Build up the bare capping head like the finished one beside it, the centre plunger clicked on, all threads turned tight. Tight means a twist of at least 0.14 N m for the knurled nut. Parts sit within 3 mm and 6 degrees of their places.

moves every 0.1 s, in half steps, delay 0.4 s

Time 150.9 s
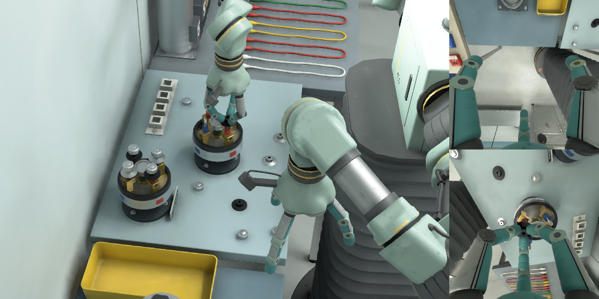C544 R505772561500600500438500579012t500485646i512506646m488506646e528697626 L535731443500600500459500591142t500582647i571459647m429459647e584701403

R503530503
R502522501
R502510501
hold
hold
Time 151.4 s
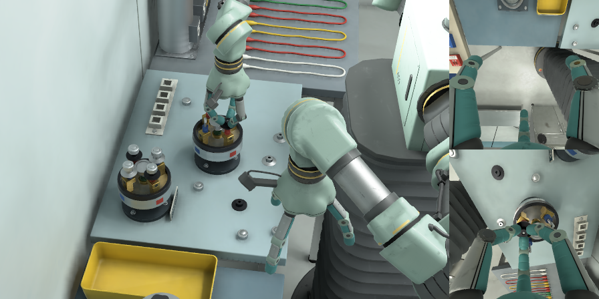C544 R505775561500600500438500579012t500485646i512506646m488506646e527698626 L535731443500600500459500591142t500582647i571459647m429459647e584701403

Rt500506497i493496496m507496496
R503492503t500502499i498499499m502498499
R505472504t500499500i501500500m499500500
R515450505500498500500t500498500i502501500m498501500
R543444510500492500500t500497500i503501500m497502500
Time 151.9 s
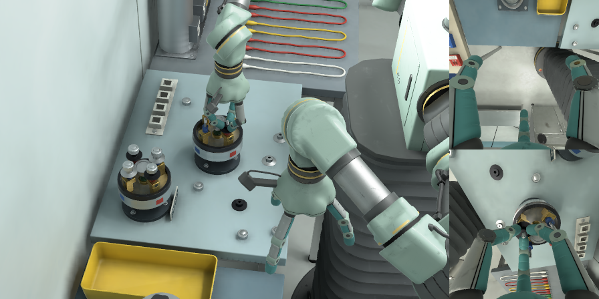C544 R505777561500600500438500579012t500485646i512506646m488506646e527700626 L535731443500600500459500591142t500582647i571459647m429459647e584701403

R576458517500486500500t500496500i503502500m497502500
R604506523500480500500t500494500i506504500m494504500
R616554526500478500500
R606602525500480500500t500497500i504503500m496503500
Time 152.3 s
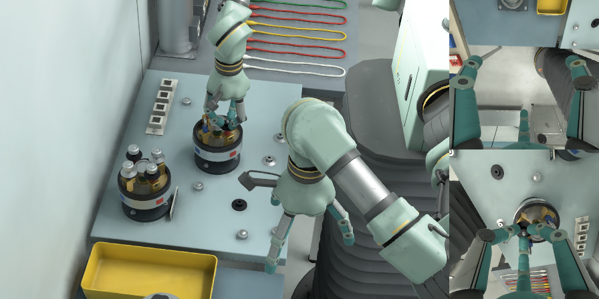C544 R506774561500600500438500579015t500483646i513507646m487507646e528698626 L535731443501600500459500591142t500582647i571459647m429459647e584701403

R588628519500484500500
R559632513498490499500
R537622508
R518596504
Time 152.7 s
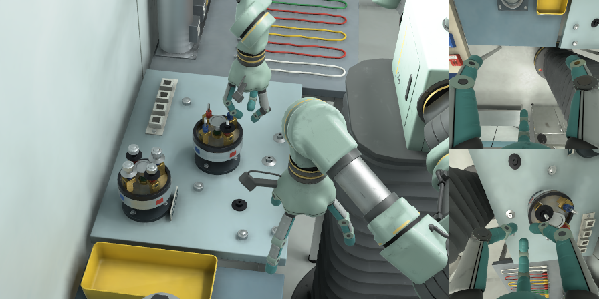C544 R519773564500600500431500573027t500478646i518510646m482510646e530696631 L535731443500600500459500591142t500582647i571459647m429459647e584701403

R509570503500498500500t500499500
R504544501
R502524501
R502512501
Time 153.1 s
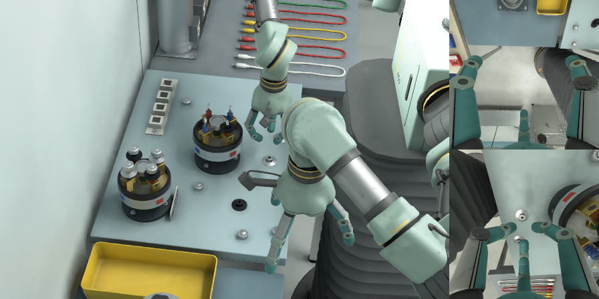C544 R531793566500600500426500568030t500477646i520512646m480511646e528709632 L535731443501600500459500591142t500582647i571459647m429459647e584701403

hold
hold
hold
R502514501t500503500i497498500m503499500
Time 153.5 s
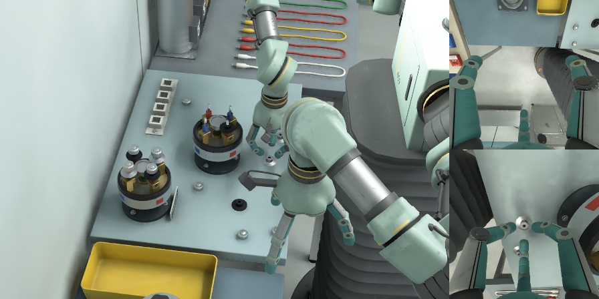C544 R531803566500600500426500567031t500476646i520512646m480511646e527716631 L535731443500600500459500591142t500582647i571459647m429459647e584701403

R502528501t500504500i496498500m503498500
R502534501m503498500
R501524503t500504500i496498500m503498500
R501512503t500504500i496498500m503498500
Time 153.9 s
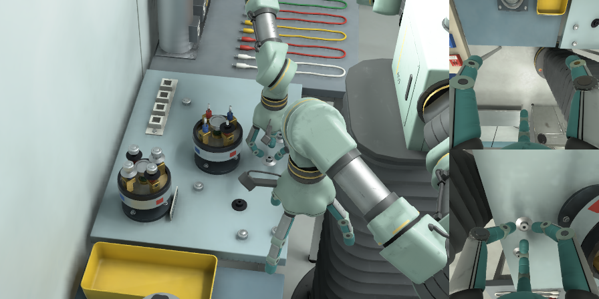C544 R531804566500600500426500567031t500476646i520512646m480511646e527717631 L535731443500600500459500591142t500582647i571459647m429459647e584701403

Rt500504500i496498500m504498500
Rt500504500i496498500
Rt500504500i496498500m504498500
R504498501t500504500i496497500m504498500
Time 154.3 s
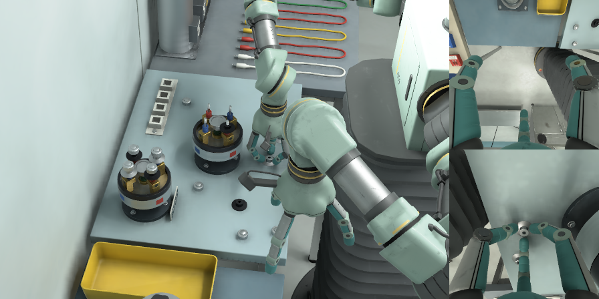C544 R531809566500600500426500567022t500481646i516509646m483509646e527720630 L535731443500600500459500591142t500582647i571459647m429459647e584701403

Rt500501500i499499500m501499500
Rt500503498i495497497m505497497
Rt500507496i491494494m509495494
R502494501t500508495i489493493m511494493
R502486501t500508496i490494494m510495494
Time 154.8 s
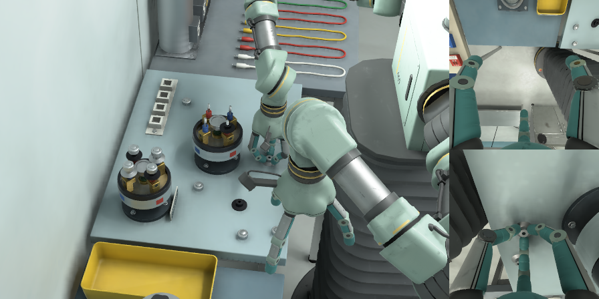C544 R531809566500600500426500567014t500485647i512507647m487508647e527721630 L535731443500600500459500591142t500582647i571459647m429459647e584701403

R499464502m509495495
R499432504500502500500
R487398506500512500500
R472370509500526500500
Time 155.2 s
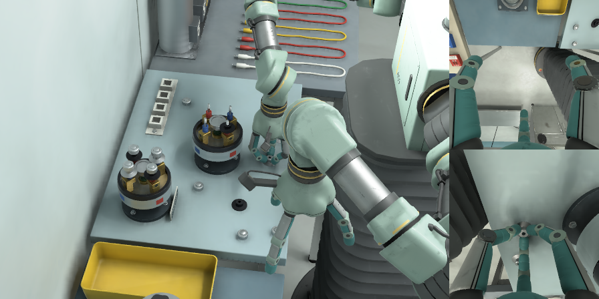C544 R531809566500600500426500567012t500485646i511507646m488507646e527721630 L535731443500600500459500591142t500582647i571459647m429459647e584701403

R453360516500542500500
R436358521500554500500
R427368524500562500500
R420378526500568500500
